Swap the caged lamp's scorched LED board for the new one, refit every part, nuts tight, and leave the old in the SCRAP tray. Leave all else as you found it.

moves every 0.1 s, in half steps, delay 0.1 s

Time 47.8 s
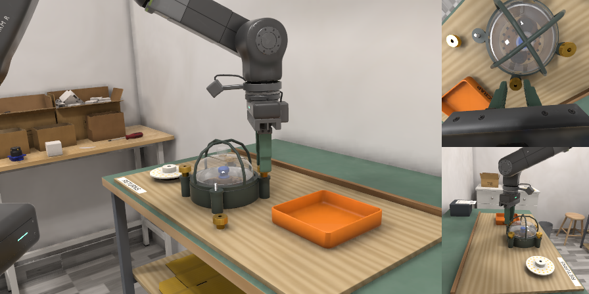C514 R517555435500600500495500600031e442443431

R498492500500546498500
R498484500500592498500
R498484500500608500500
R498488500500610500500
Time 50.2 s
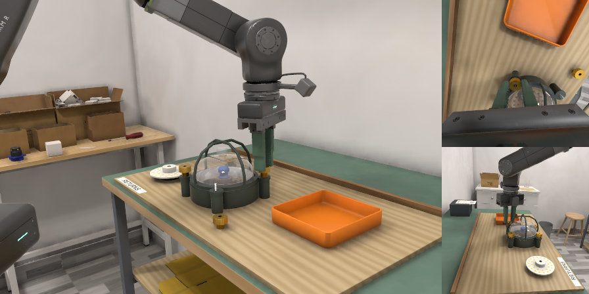C514 R517555435500600500460500408023e442443431

R498500500500394500500
R498500500500390500500
R498500500500390500500
R498500500500390500500
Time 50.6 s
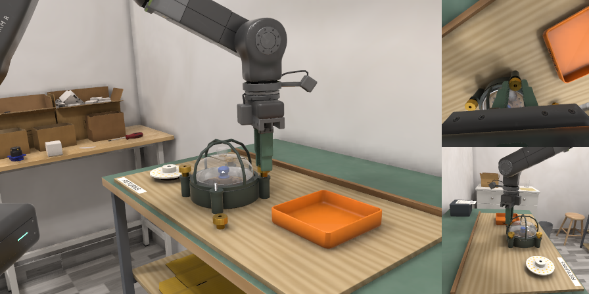C514 R517555435500600500539500408023e442443431

R498500500500390500500
R498500500500390500500
R498500500500388500500
R498500498500388500500
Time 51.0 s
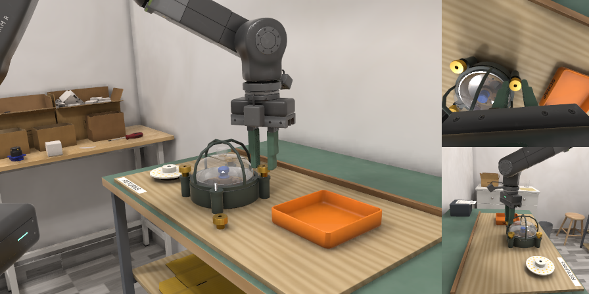C514 R517555435500600500595500467023e442443431

R498500498500390500500
R498500498500390500500
R498500498500390500500
R498500498500390500500
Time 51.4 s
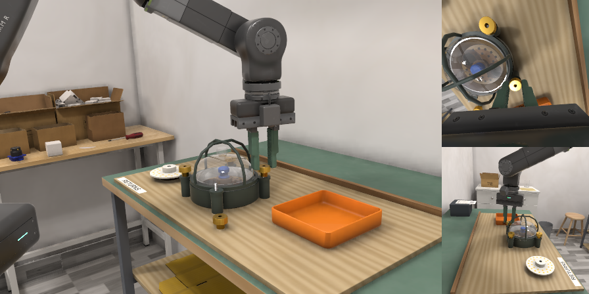C514 R517555435500600500588500548023e442443431

R498500498500390500500
R498500498500390500500
R498500498500388500500
R498500498500396500510
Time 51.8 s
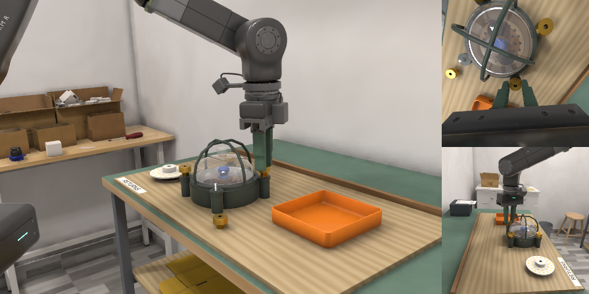C514 R517555435500600500534500594023e442443431

R498500500500436500508
hold
R498498498500496498500
hold
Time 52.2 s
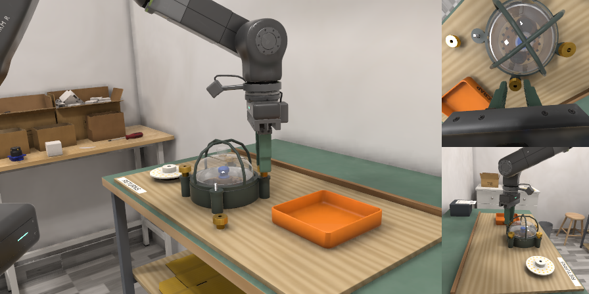C514 R517556435500600500495500600031e442443431

hold
hold
R498490500500548500500
R498484500500594500500
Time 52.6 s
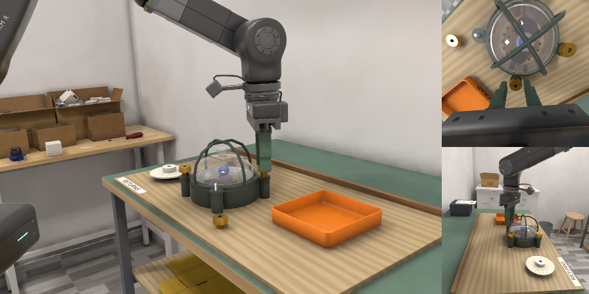C514 R517555435500600500509500600031e441442431

R498484500500608500500
R498488500500610500500
R498492500500610500500
R498496500500610500500
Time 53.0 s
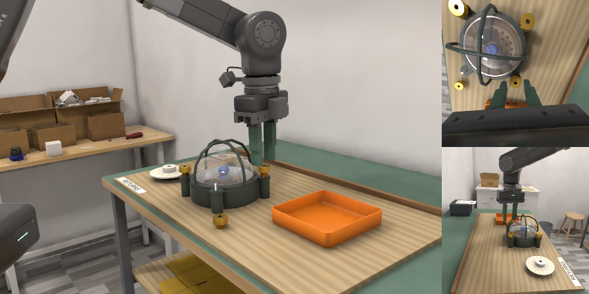C514 R517552435500600500573500569031e440441431

R498498500500610500500
R498498500500610500500
R498498498500610500500
R498500498500610500500
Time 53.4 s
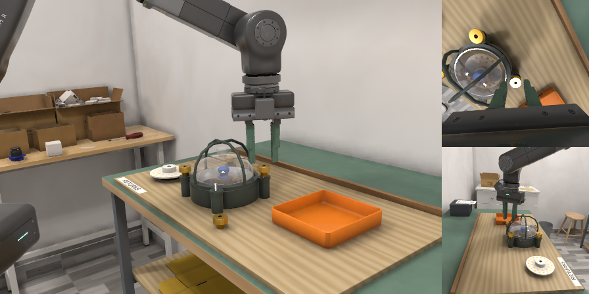C514 R517552435500600500598500483031e440441431

R500500500500610500500
R500498500500610500500
R498498500500610498500
R498498500500612498500
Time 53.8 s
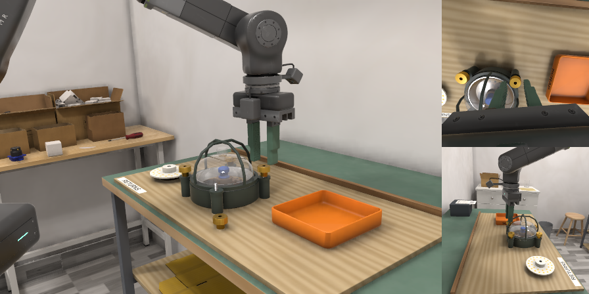C514 R517552435500600500553500415031e440442431

R498502500500610500500
R498508498500610500500
R498512498500610500500
R496514499502602500469
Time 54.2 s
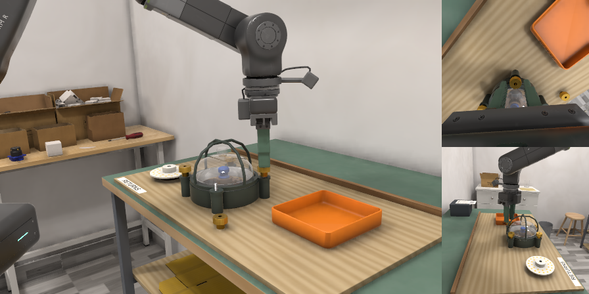C514 R517554435500600499473499404031e441442431

R498508500502564500500
R498502500500524500500
hold
R498498500500492498500
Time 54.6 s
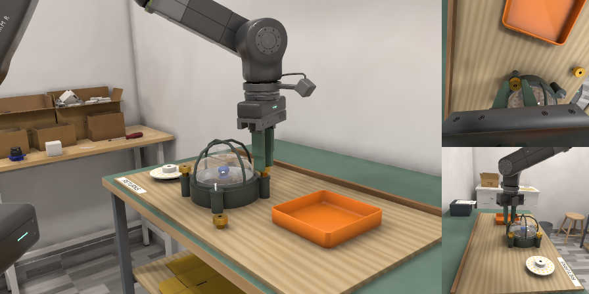C514 R517555435500600500446500416023e442443431

R498498500500452498500
R498498500500412500500
R498498500500394500500
R498498500500390500500
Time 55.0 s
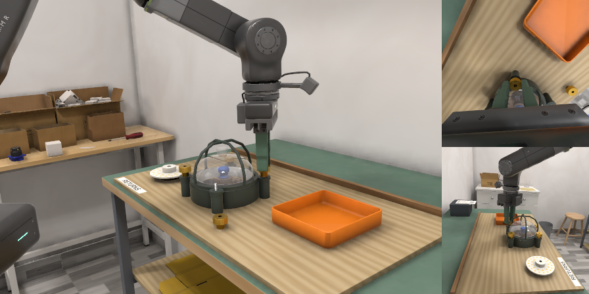C514 R517555435500600500498500400023e441443431

R498498500500390500500
R498498500500390500500
R498498500500390500500
R498498500500390500500
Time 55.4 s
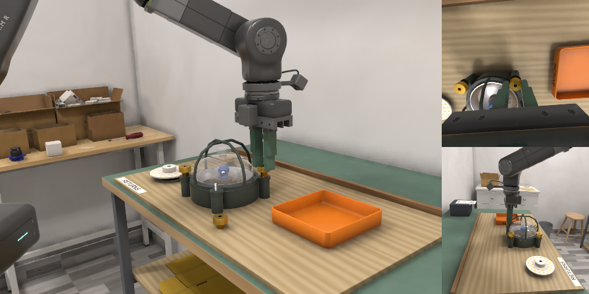C514 R517555435500600500573500431023e442443431

R498498500500388500500
R498498500500388500500
R498498500500390500500
R498498500500390500500
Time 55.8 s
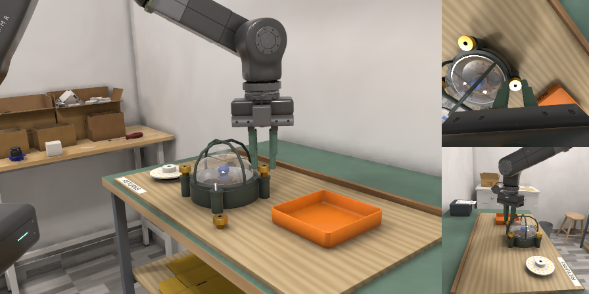C514 R517555435500600500600500508023e441443431

R498498500500390500500
R498498500500390500500
R498498500500390500500
R498498500500390500500
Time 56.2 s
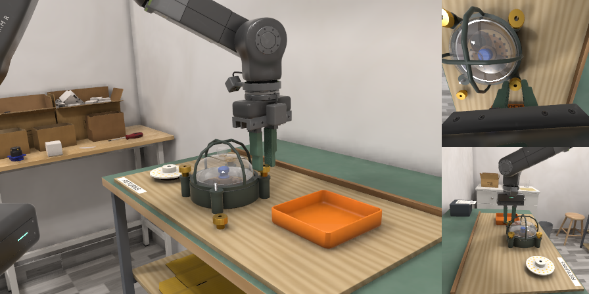C514 R517555435500600500569500572023e441443431

R498498500500390500500
R498498500500396500510
R498498500500436500508
R498498500500478500500
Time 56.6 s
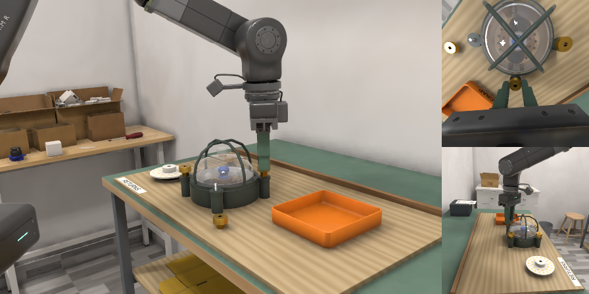C514 R517555435500600500497500600023e441443431

R498498500500496500500
hold
hold
hold
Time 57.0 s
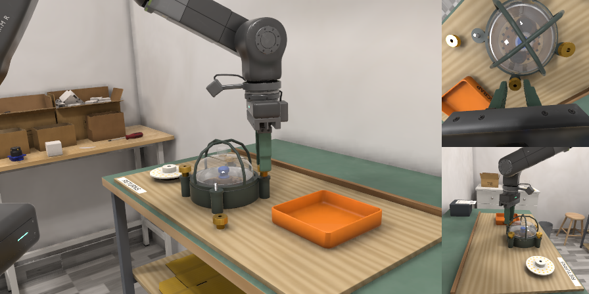C514 R517555435500600500495500600031e441443431

hold
R498492498500546500500
R498484498500592500500
R498482500500610500500
R498488500500610500500
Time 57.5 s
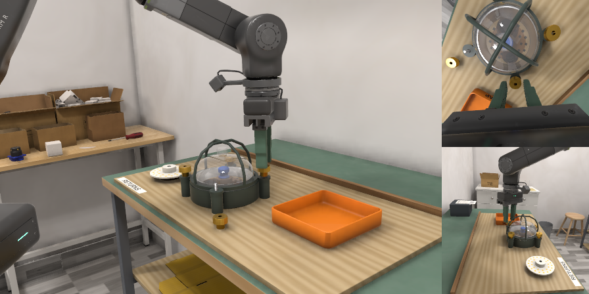C514 R517553435500600500548500588031e441442431

R498494500500610500500
R498496498500610500500
R498498498500610500500
R498498500500610500500
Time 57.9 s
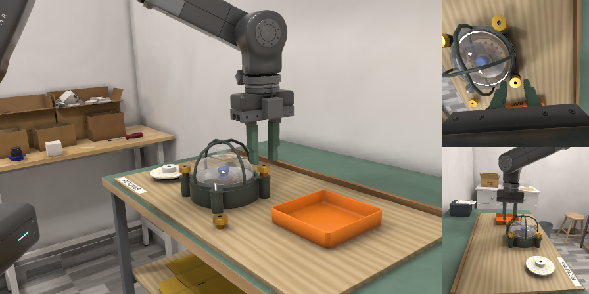C514 R517552435500600500597500524031e440442431

R498498500500610500500
R498498500500610500500
R498498500500610500500
R498498500500610500500
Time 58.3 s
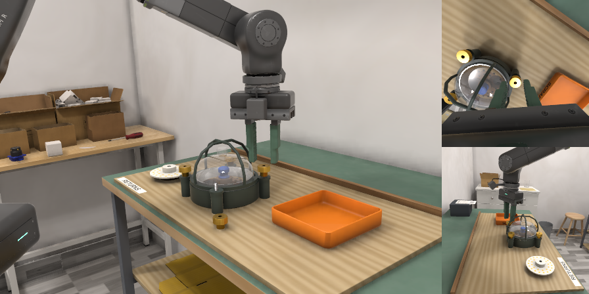C514 R517552435500600500583500444031e440441431

R498498500500610500500
R498500498500610500500
R498502498500610500500
R498506498500610500500
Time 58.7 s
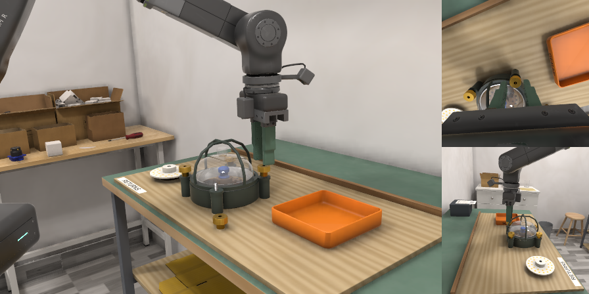C514 R517552435500600500525500403031e440442431

R498512500500610500500
R498514500500604500469
R498510500500564500500
R498502500500522500500
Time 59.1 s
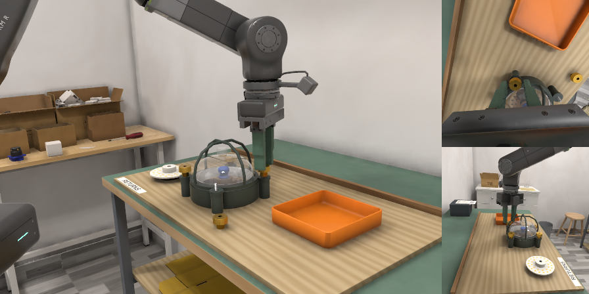C514 R517555435500600500448500415031e442443431

hold
hold
hold
R498498500500492498500
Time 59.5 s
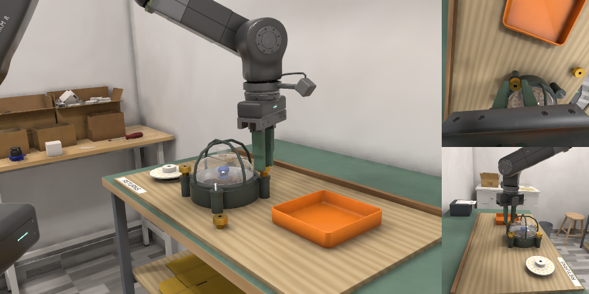C514 R517555435500600500447500415023e442443431

R498498500500454498500
R498498500500412500500
R498498500500394500500
R498498500500390500500
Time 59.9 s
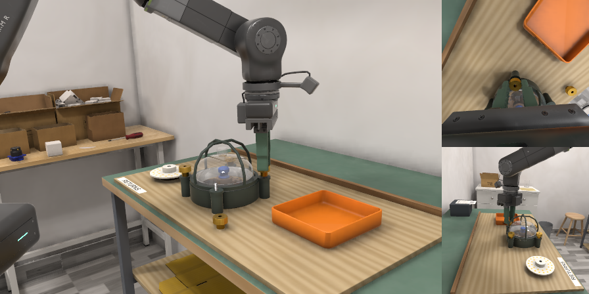C514 R517555435500600500499500400023e441443431

R498498500500390500500
R498498500500390500500
R498498500500390500500
R498498498500390500500
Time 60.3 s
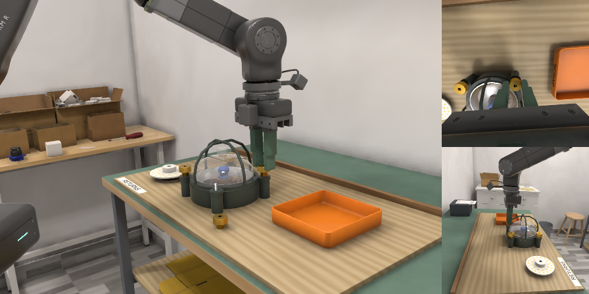C514 R517555435500600500573500432023e441443431

R498498498500390500500
R498498498500390500500
R498498500500390500500
R498498500500390500500
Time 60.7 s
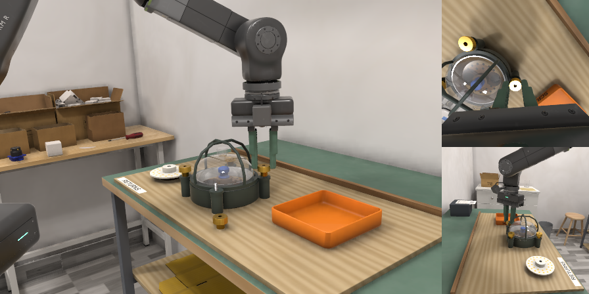C514 R517555435500600500600500508023e442443431

R498498498500388500500
R498498498500388500500
R498498498500390500500
R498498498500390500500
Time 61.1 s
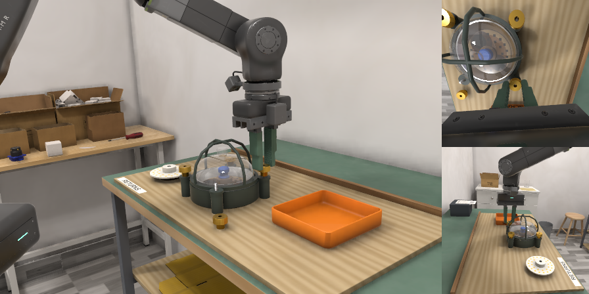C514 R517555435500600500561500579023e442443431

R498498498500390500500
R498498498500398498510
R498498498500436498508
R498498498500476500500
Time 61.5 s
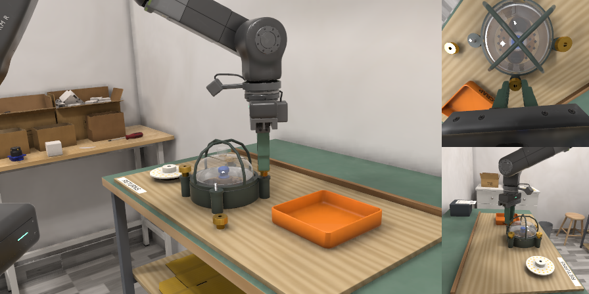C514 R517555435500600500497500600023e441442431

hold
hold
hold
hold
hold
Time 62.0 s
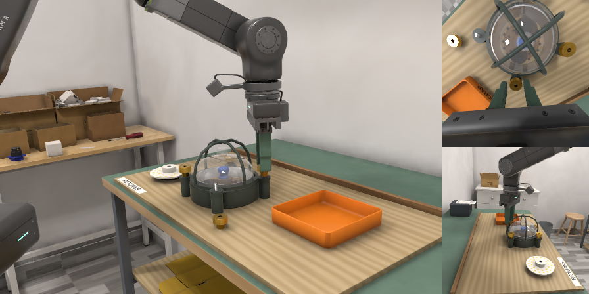C514 R517555435500600500495500600031e442443431

hold
R498492500500546500500
R498484500500594500500
R498484500500610500500
R498488500500610500500
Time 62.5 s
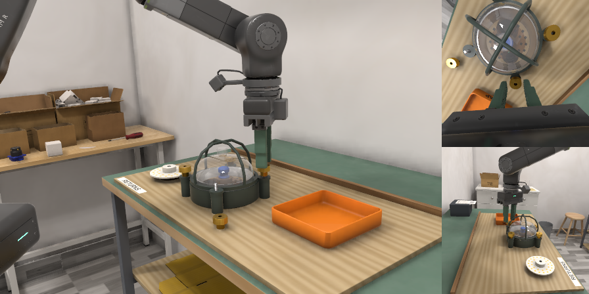C514 R517553435500600500539500592031e441442431

R498492500498610500500
R498496500498610500500
R498498500500610500500
R498498498500610498500
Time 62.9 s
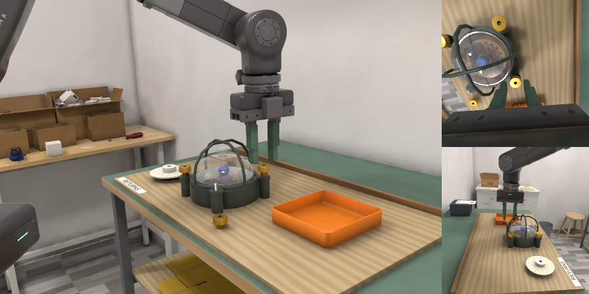C514 R517552435500600500597500523031e440441431

R498498498500610498500
R498498500500610500500
R498498500500610500500
R498500500500610500500
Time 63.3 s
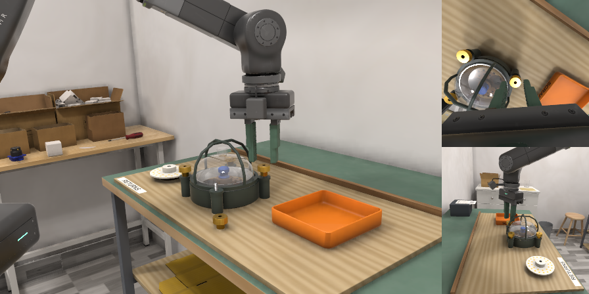C514 R517552435500600499583500444031e440441431

R498498500502610500500
R498500500502610500500
R498502498500610500500
R498506500500610500500
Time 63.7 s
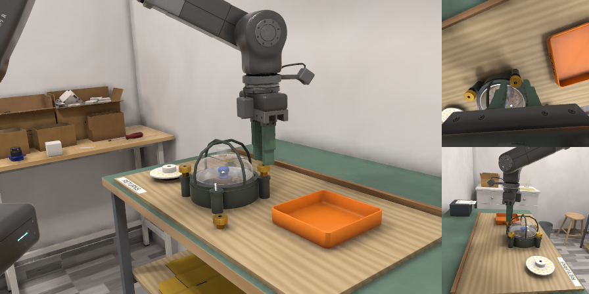C514 R517553435500600500514500401031e440442431

R498512500500610500500
R498514500500602500469
R498508500500564500500
R498502500500524498500
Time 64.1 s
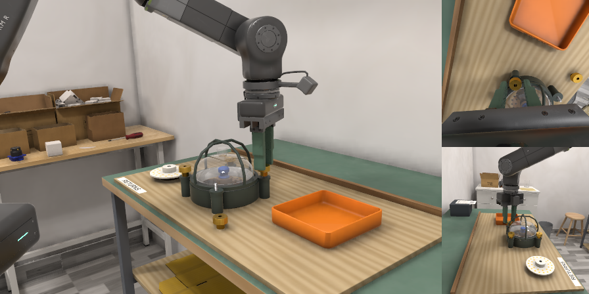C514 R517555435500600500448500415031e441443431

hold
hold
hold
R498498500500492500500
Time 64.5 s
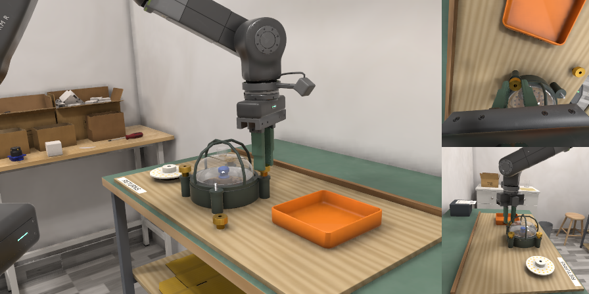C514 R517555435500600500446500416023e441442431

R498498500500452500500
R498498500500412500500
R498498500500394500500
R498498500500390500500
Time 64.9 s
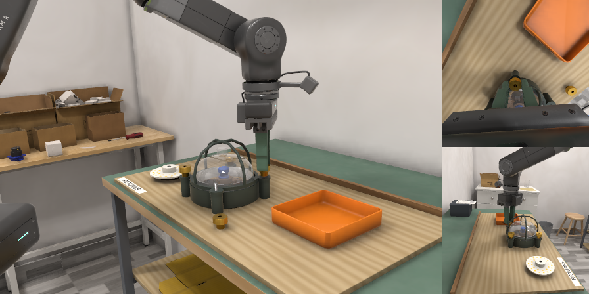C514 R517555435500600500488500401023e441442431

R498498500500390500500
R498498500500390500500
R498498500500390500500
R498498500500390500500
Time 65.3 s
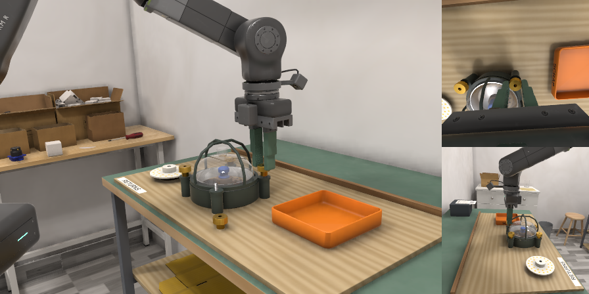C514 R517555435500600500573500431023e441442431

R498498500500390500500
R498498500500388500500
R498498500500388500500
R498498500500390500500
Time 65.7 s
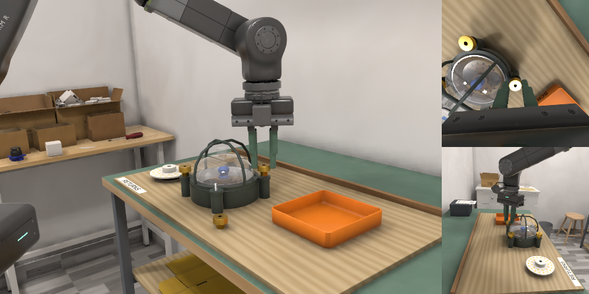C514 R517555435500600500600500508023e441442431

R498498500500390500500
R498498500500390500500
R498498500500390500500
R498498500500390500500
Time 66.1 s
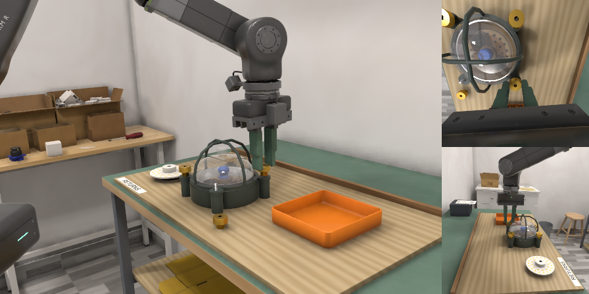C514 R517555435500600500561500579023e441443431

R498498500500390500500
R498498500500396500510
R498498500500436500508
R498498500500478500500
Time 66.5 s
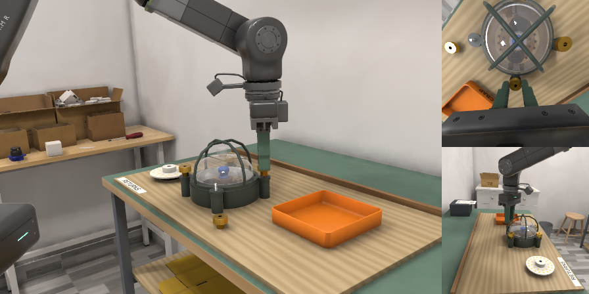C514 R517555435500600500497500600032e442443431

hold
hold
hold
hold
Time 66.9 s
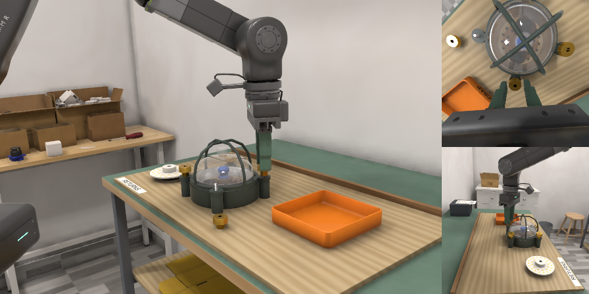C514 R517555435500600500495500600031e442443431

hold
R498490498500546498500
R498484498500592498500
R498484500500608500500
R498488500500610500500
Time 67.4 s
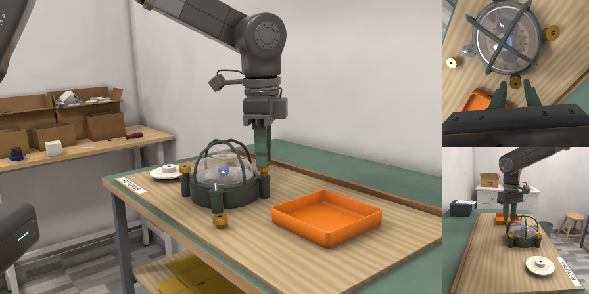C514 R517553435500600500548500588031e440442431

R498492500500610500500
R498496500500610500500
R498498500500610500500
R498498500500610500500
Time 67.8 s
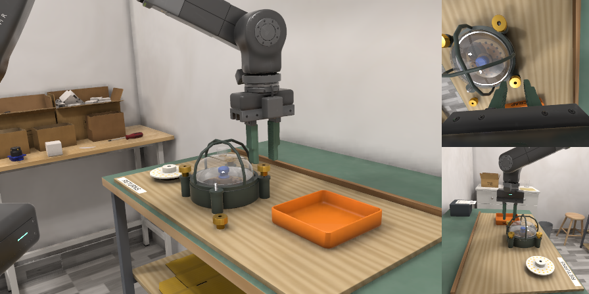C514 R517552435500600500594500534031e440441431

R498498498500610500500
R498498498500610500500
R498500498500610500500
R498500500500610500500
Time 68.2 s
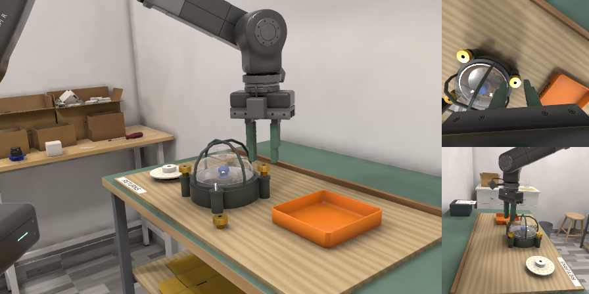C514 R517552435500600500583500444031e440441431

R498498500500610498500
R498498500500610498500
R498502500500610500500
R498506498502610500500
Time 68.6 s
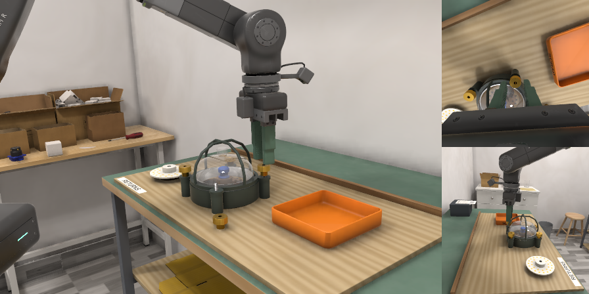C514 R517552435500600499514499401031e440442431

R498512498502610500500
R498514500500604500469
R498510500500564500500
R498502500500522500500
